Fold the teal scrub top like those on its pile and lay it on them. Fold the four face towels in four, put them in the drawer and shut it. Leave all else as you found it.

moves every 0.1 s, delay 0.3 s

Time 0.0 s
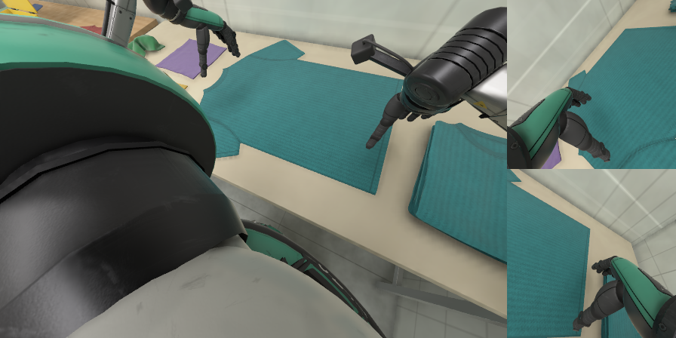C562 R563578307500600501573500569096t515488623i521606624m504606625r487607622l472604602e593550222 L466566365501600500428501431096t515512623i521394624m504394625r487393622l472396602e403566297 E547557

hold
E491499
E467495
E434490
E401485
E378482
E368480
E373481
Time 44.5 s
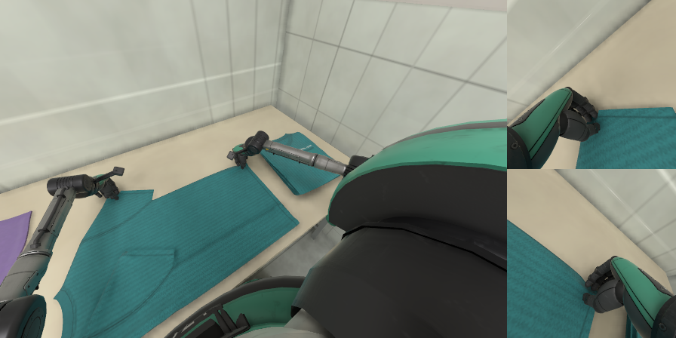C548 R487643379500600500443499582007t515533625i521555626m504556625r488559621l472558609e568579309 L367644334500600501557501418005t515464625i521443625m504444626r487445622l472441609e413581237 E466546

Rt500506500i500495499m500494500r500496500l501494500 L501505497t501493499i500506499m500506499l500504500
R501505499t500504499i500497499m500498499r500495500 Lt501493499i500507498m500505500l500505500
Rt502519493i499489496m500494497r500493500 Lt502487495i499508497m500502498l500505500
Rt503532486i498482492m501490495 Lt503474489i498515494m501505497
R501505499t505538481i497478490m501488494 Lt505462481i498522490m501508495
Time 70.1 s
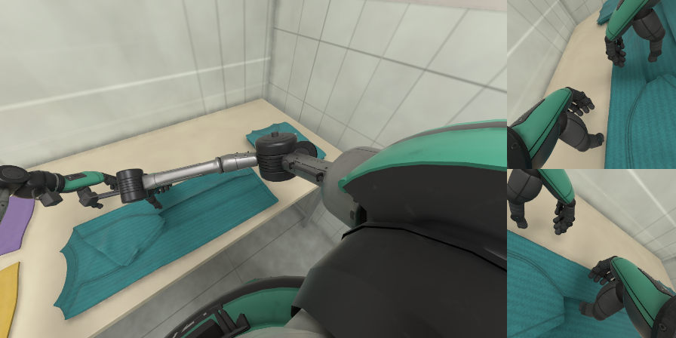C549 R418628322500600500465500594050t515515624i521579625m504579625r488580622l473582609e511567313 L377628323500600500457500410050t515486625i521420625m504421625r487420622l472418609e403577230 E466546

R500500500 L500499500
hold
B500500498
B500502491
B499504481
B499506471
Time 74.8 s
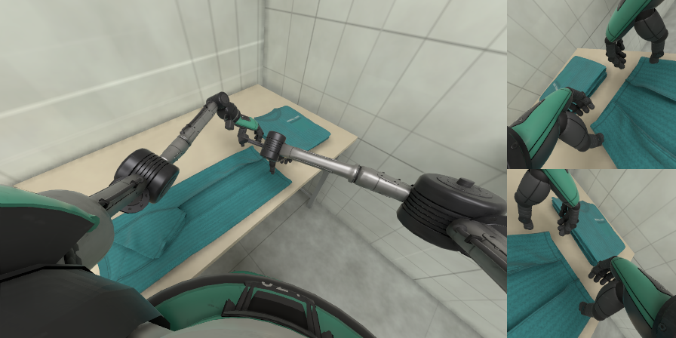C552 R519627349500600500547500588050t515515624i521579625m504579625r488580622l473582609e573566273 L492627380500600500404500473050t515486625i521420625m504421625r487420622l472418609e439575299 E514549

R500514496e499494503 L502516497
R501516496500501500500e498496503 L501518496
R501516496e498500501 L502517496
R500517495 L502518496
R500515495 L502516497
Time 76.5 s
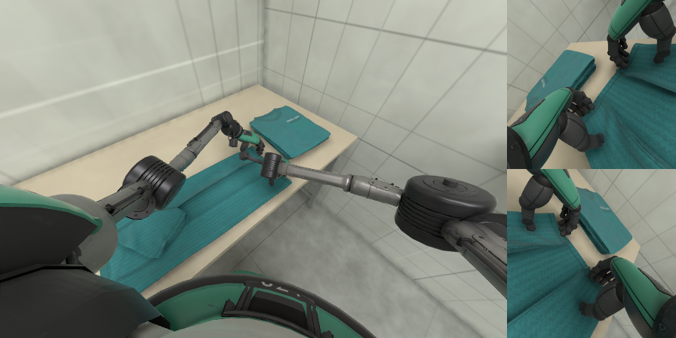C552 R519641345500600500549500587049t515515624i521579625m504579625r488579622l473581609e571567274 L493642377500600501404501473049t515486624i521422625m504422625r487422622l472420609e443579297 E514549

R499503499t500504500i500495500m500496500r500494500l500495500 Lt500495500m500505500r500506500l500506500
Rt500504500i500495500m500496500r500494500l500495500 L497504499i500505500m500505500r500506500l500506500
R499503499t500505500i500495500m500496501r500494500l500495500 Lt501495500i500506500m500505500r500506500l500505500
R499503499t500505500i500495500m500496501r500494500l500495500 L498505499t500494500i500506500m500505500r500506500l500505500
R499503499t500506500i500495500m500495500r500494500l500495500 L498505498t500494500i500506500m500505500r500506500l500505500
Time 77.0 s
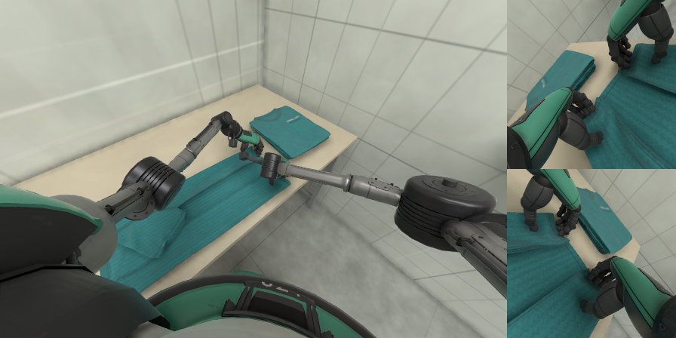C552 R518641345500600500549500587038t515520625i521573625m504572625r488570622l473573609e571567274 L493642377501600501404501473038t514481625i521428626m504429625r488431622l472429609e442579297 E514549

R499503499t500506500i500494500m500495500r500494500l500495500 Lt500493500i500507500m500505500r500506500l500505500
R499503498t500506500i500494500m500495500r500494499l500495500 L497505499t501493499i500507499m500505500r500506500l500505500
Rt500507500i500494500m500495500r500494499l500495500 L497505499t501493499i500507499m500505500r500506499l501505500
R499503499t501507500i500493500m500495500r500494500l500495500 L497505499t500493499i500507499m500505500r500506499l501505500
R499503499t501507499i500493499m500495500l500495500 L497505499m500505500r500506500l500505500
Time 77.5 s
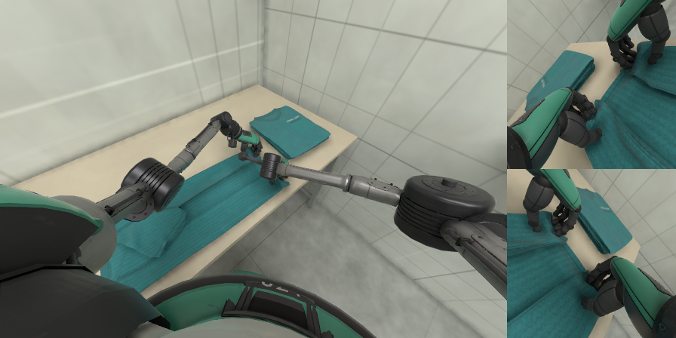C552 R518641344500600500549500587025t514526625i521566626m504565625r488560622l472565609e571567274 L493642377501600500404501473024t515475625i521436626m504436625r487440622l472437609e442580296 E514549

Rt500508499i500492499m500495500r500495500l500495500 L497505499t500495500i500505500m500505500r500505500l500505500
R499504499t500507499i500492499m500495500r500494500l500495500 L497504499t500495500i500505500m500505500r500505500l500505500
R499503499t500507500m500495500r500494500l500495500 L497505499t500494500i500506500m500505500r500505500l500505500
R499503498t500502500i499494500m500495500l500495500 L497505499t500493500i500507500m500506500l500505500
Rt500502499i499498499m500494499l500495500 L496505499t500496499i500508499m500506499
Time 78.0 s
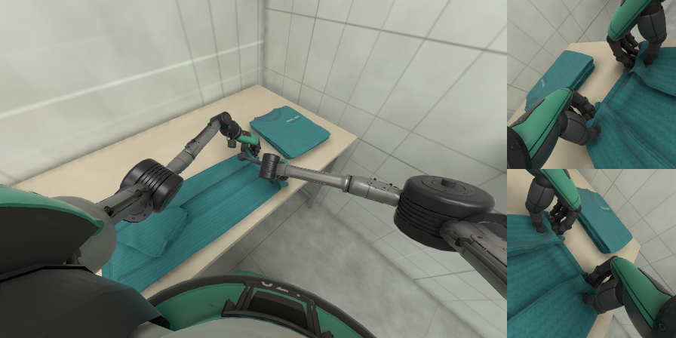C552 R517641344500600500549500587010t515533625i522558626m504557625r487552622l472556609e571567274 L492642376501600500404501473012t515470625i521442626m504443626r487449622l472445609e441580296 E514549

R499504498m500494499 Lt500497499i500508498m500507499
Rm500494500 L497505499t500495499i499505498m500502499
Rt500507498i500496499m500498499 Lt501482495i499508497m500504498
Rt501520494i499489497m500496497 L497505499t503469489i498514494m500507496
Rt503532487i499483493m501493495 Lt505459481i498520491m501510495
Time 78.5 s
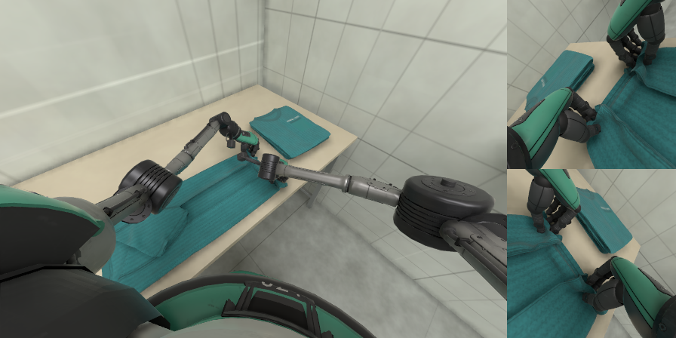C552 R517641344500600500549500587007t515532625i521556626m504552626r487548622l472549609e571567274 L492642376500600500404501473005t515469625i522449626m504449626r487453622l472451609e440581295 E514549

Rt504537482i498480491m501490495 Lm501510495
Rt504537482 Lt505460481
Li498521490m501510495
Rm500489494
Ri494481491m500488494
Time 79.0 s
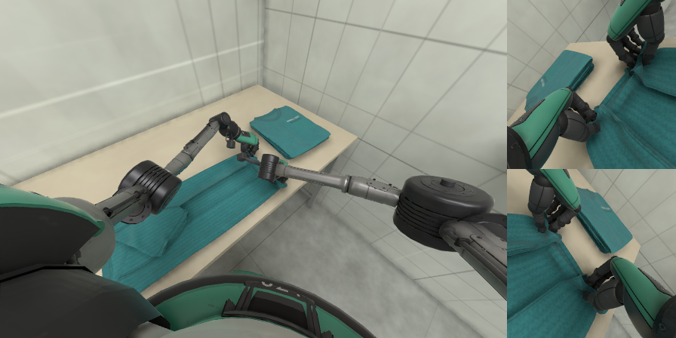C552 R517641343500600500549500587002t517535625i525553626m504552626r487549623l472549609e571567274 L492642376500600500404500473001t515466625i520450626m503450625r487452622l472451609e440581295 E514549

Rm501488494
R499499499t503537481 L498501499
R498492498i496480491 L497494498
R497485498 L496486497
R496480497t504537482 L495479496m500511494
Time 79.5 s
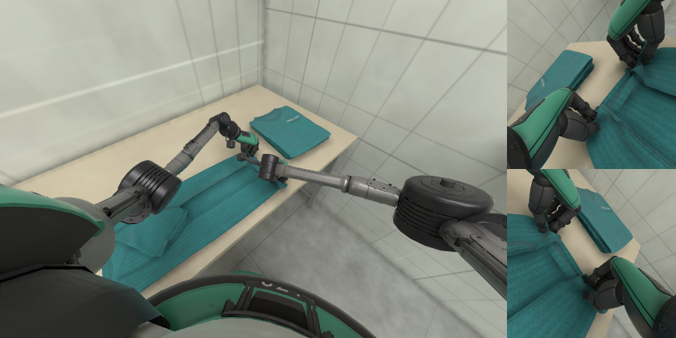C552 R517641343500600500549500587002t516536625i523554626m502552626r487549623l472549609e571567274 L491642376500600500404500473001t515466625i522450626m505449626r487452622l472451609e440581295 E514549

R495477495 L494476495t504461481
R494475494i496480490 L493475495
R492475493 L491475493
R489475491i496479490 L489475491
R487475489 L487475490
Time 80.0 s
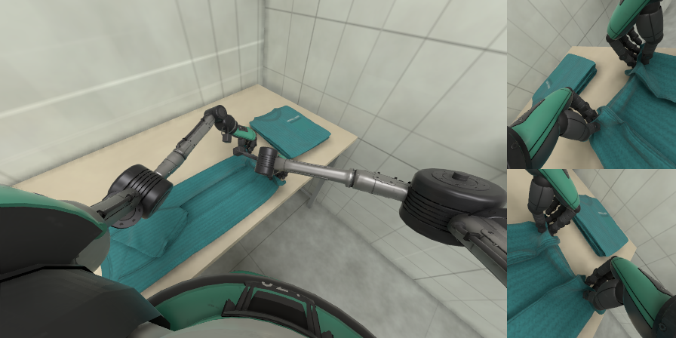C552 R514630341500600500549500587002t516536625i523553626m503552626r487549623l472549609e573563275 L489631373500600500404500473001t515465625i522450626m505449626r487453622l472451609e433582293 E514549

R487474489 L486474489
R486475489 L486474489
R486476488e494488506 L485476488
R485479488e493484507 L484478488
R484481488 L484481487
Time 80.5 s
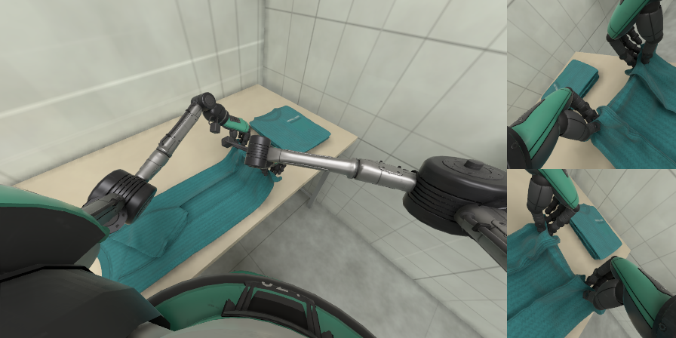C552 R507615335500600500549500587002t516536625i523553626m503552626r487549623l472549609e572558277 L481616367500600501404500473001t515465625i522450626m505449626r487453622l472451609e424583290 E514549

R484483487 L484483488
R484484488e490486507 L484485488
R487486490e490483507 L486486489
R488487491 L488488490
R491490493 L491490494
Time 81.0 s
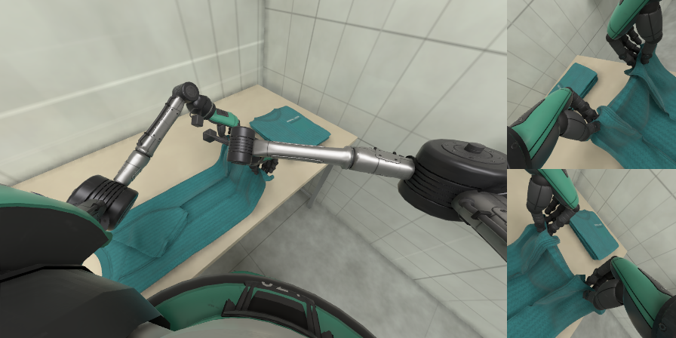C552 R498605328500600500549500587002t516536625i523553626m503552626r487549623l472549609e568551281 L472606361500600501404500473001t515465625i522450626m505449626r487453622l472451609e415582286 E514549

hold
hold
hold
hold
hold
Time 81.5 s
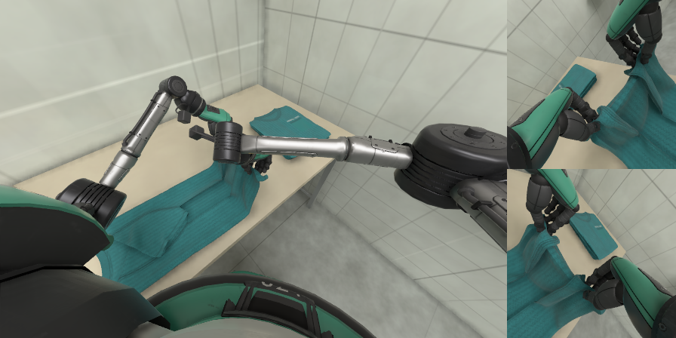C552 R495603326500600500549500587002t516536625i523553626m503552626r487549623l472549609e565548282 L469603359500600500404500473001t515465625i522450626m505449626r487453622l472451609e412582284 E514549

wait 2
B499501500
B493506500
B484513500
B476519500
R495498495501500499500 B470523500
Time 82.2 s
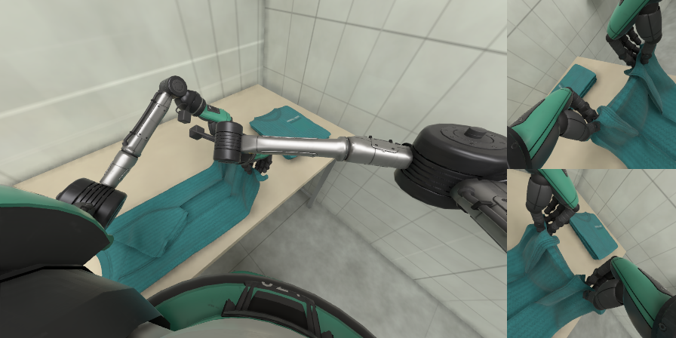C552 R495603326499600500549501587002t516536625i523553626m503552626r487549623l472549609e564548281 L469604359500600500404500473001t515465625i522450626m505449626r487453622l472451609e410582283 E514549

B468526500
R500499499 B470525499
L501500501 B474521499
B481514500
L503500501500500501500 B491507500
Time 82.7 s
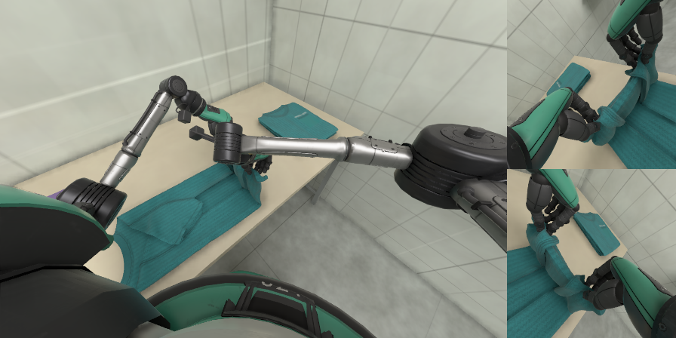C552 R495602326500600500549500587002t516536625i523553626m503552626r487549623l472549609e564548282 L470603359501600500404501473001t515465625i522450626m505449626r487453622l472451609e411582284 E514549

L503500501 B497503500
hold
B499501500
B498502500
B496502500
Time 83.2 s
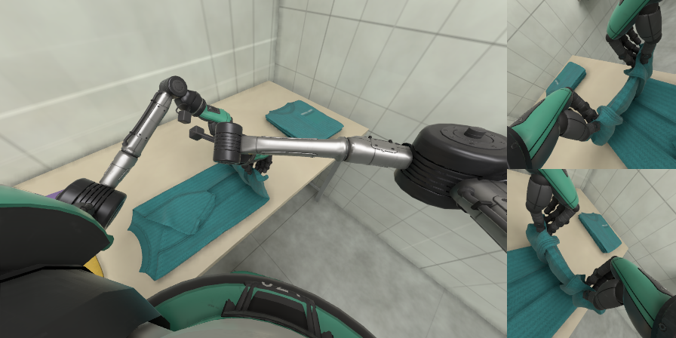C552 R495603326500600500549500587002t516536625i523553626m503552626r487549623l472549609e565548282 L469603359500600500404500473001t515465625i522450626m505449626r487453622l472451609e411582284 E514549

L499499499 B496503500
B496503500
B496504500
B495504500
B494505500
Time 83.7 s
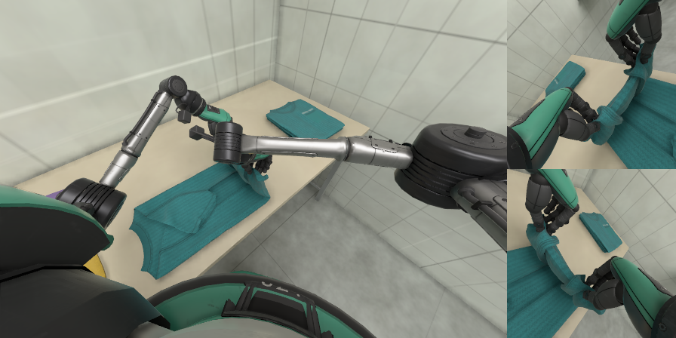C552 R495602326500600500549500587002t516536625i523553626m503552626r487549623l472549609e565548282 L469603359500600500404500473001t515465625i522450626m505449626r487453622l472451609e412582284 E514549

R499499499 B493505500
B493506500
B492506500
B492506500
B492506500
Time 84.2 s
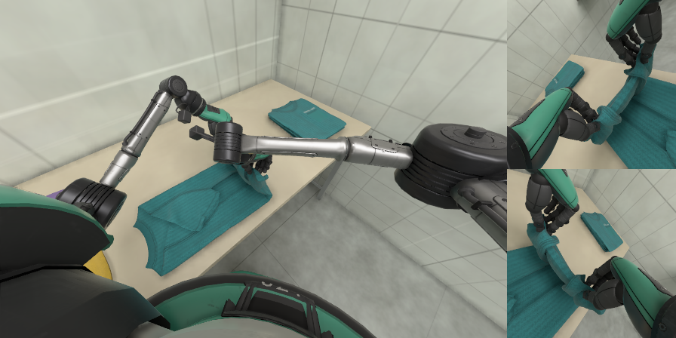C552 R495603326500600500549500587002t516536625i523553626m503552626r487549623l472549609e564548282 L469603359500600500404500473001t515465625i522450626m505449626r487453622l472451609e411581284 E514549

B492507500
B492507500
B492507500
B491507500
B491506500
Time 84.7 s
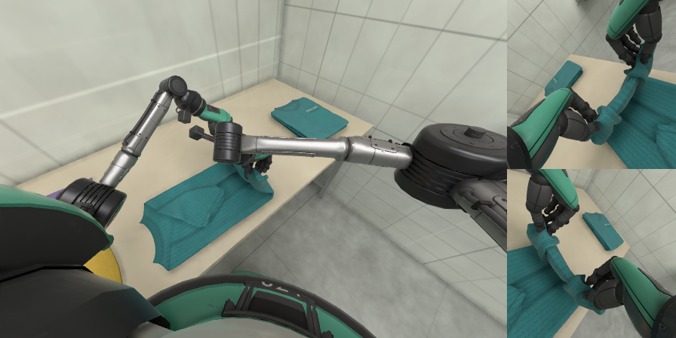C552 R495603326500600500549500587002t516536625i523553626m503552626r487549623l472549609e564548282 L469603359500600500404500473001t515465625i522450626m505449626r487453622l472451609e411582284 E514549

B492506500
B492507500
B492507500
B493506500
B493505500
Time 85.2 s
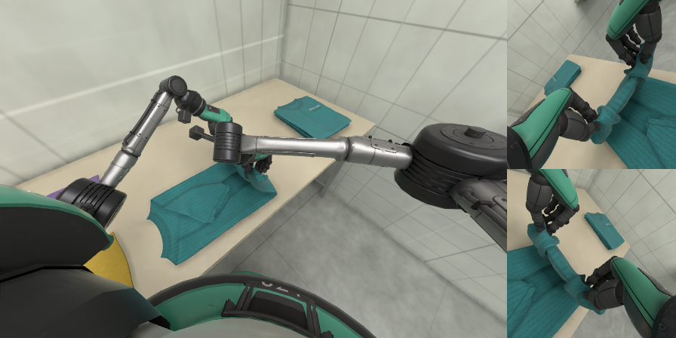C552 R495602326500600500549500587002t516536625i523553626m503552626r487549623l472549609e565548282 L469603359500600500404500473001t515465625i522450626m505449626r487453622l472451609e411582284 E514549

B493505500
B494505500
B494505500
B495504500
B495504500
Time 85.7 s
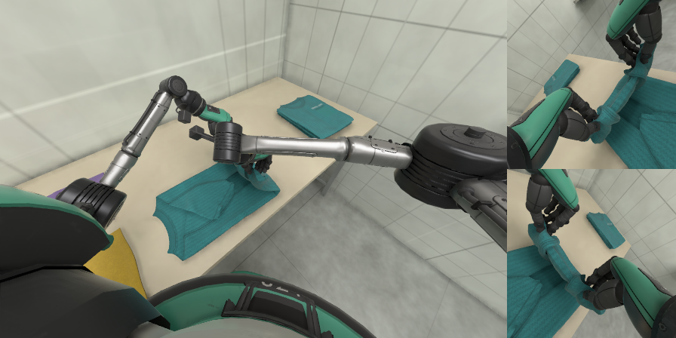C552 R495603326500600500549500587002t516536625i523553626m503552626r487549623l472549609e564548282 L469603359500600500404500473001t515465625i522450626m505449626r487453622l472451609e411582284 E514549

B496503500
B497503500
B498502500
B498501500
hold
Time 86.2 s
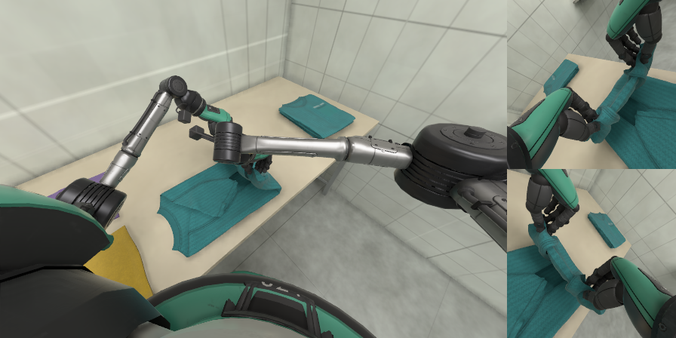C552 R495603326500600500549500587002t516536625i523553626m503552626r487549623l472549609e565548282 L469603359500600500404500473001t515465625i522450626m505449626r487453622l472451609e412582284 E514549

hold
hold
hold
hold
hold
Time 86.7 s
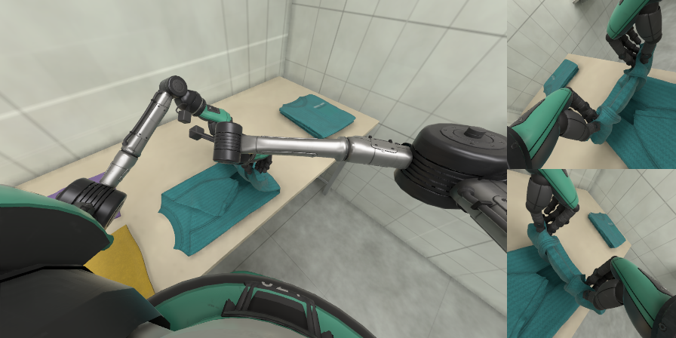C552 R495603326500600500549500587002t516536625i523553626m503552626r487549623l472549609e565548282 L469603359500600500404500473001t515465625i522450626m505449626r487453622l472451609e412582284 E514549

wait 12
R499500499 L499500499
R494502495500499500500 L494502495
R488504490500498500500 L488504491500499500500
R484505487500497500500 L484505488
R482505485500496500500 L482506486500499500500
R480506484500496500500 L480507484500499500500
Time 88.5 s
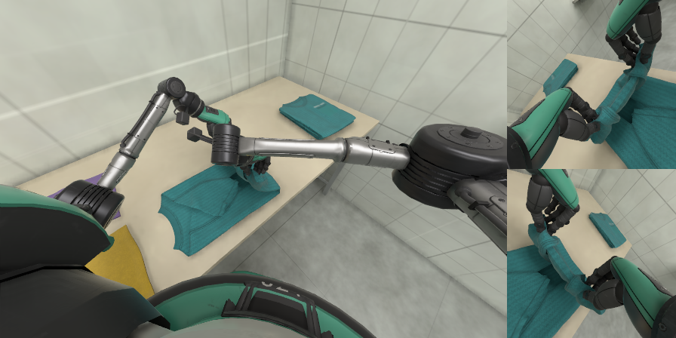C552 R492604323500600500547500588002t516536625i523553626m503552626r487549623l472549609e563548282 L466605356500600500404500472001t515465625i522450626m505449626r487453622l472451609e409582281 E514549

R479507483500496500500 L479508483499498500500
R478509483500495500500 L478510484
R478511483500495500500e484510498 L478512484500498500500
R478515483500496500500e484521495 L479515483500498500500
R479518483500496501500e484524493 L479517483
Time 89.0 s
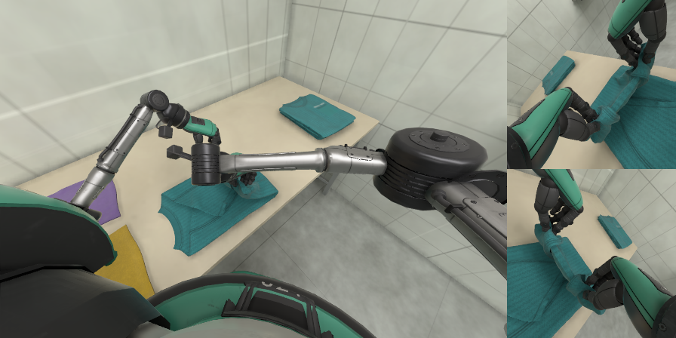C552 R480608315500600500539500592002t516536625i523554626m503552626r487549623l472549609e555551283 L455609348500600500405500469001t515465625i522450626m505449626r487453622l472451609e400583271 E514549

R479519483500495501500e485526491 L479519483499498500500
R479518484500495500500e484524490 L479519484
R479519483500496500500e483525488 L480520484500498500500
R480518484500496501500e485522488 L481519486500498500500
R483519486e486520487 L483519487
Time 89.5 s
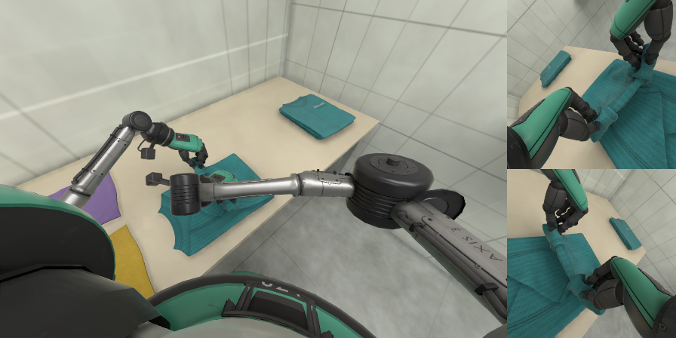C552 R470617307500600500532500595002t516537625i523554626m503552626r487549623l472549609e546563279 L444618339500600500406500466001t515465625i522450626m505449626r487453622l472451609e393584257 E514549

R485520488500498500500e487520486 L485520488500499501500
R486519489500498500500e488520485 L486519489
R487517489e489518485 L488518490500499500500
R489515490501499501500e490512489 L489516492
R490513492501498500500e492507493 L491514493
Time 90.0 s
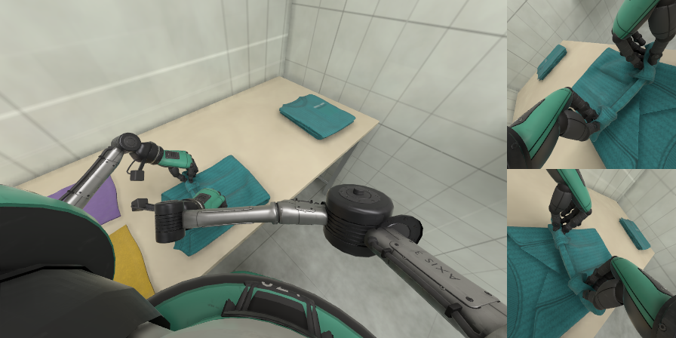C552 R460629299500600499527500596002t517537625i523554626m503552626r487549623l472549609e538574271 L434630332500600500407500463001t515465625i522450626m505449626r487453622l472451609e392585246 E514549

R494508495500499500500 L494508495
hold
R500500500
hold
hold
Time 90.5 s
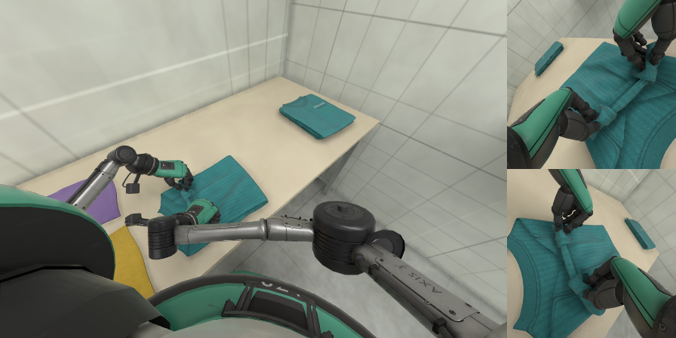C552 R456633296500600500526500597002t517537625i523554626m503552626r487549623l472549609e535578268 L431635329500600500407500463001t515465625i522450626m505449626r487453622l472451609e392585242 E514549

hold
Rt503534483i497481491m502490495r500500499l500501500 Lt504463483i497519491m500509495r500499500l500499500
Rt501519492i498493496m501500498r500507500l498509501 Lt502480492i499502499m499498498r500492500l497491501
Rt499495499i500512500m501510499r499518501l499521501 Lt500504499i499485502m499486500r499481502l499479501
Rt499482500i501518500m501523501r500526501l500522500 Lt500517500i499479500m499482500r500473501l500477500
Rt498479501i500517499m501520500r501517499 Lt500521500i499481499m500486499r501481500
Rt499485500m500512499l501508499 Lt500514500i500487498m500489500r501491498l501491499
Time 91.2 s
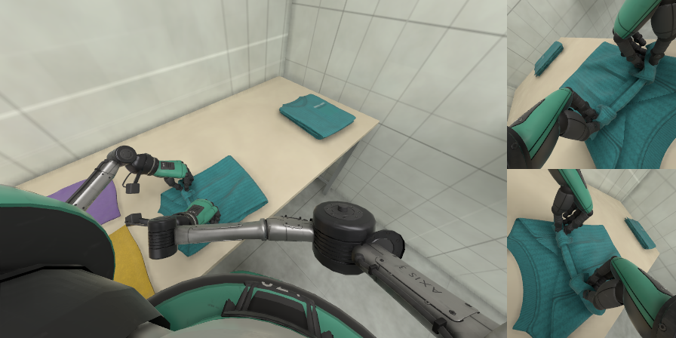C552 R456633296500600500526500597003t516538624i521556626m503555626r487553622l471555610e535578268 L431635329500600500407500463002t515463624i522446627m504445626r487448622l471445610e392585242 E514549

Rt500496500m500502499r500502499l501505499 Lt500504500i500496499m500494500l501496499
Ri500501500 Ll501498500
Ri500499500 Lt500499500
hold
R500500500500499500500 L500500500499499501500
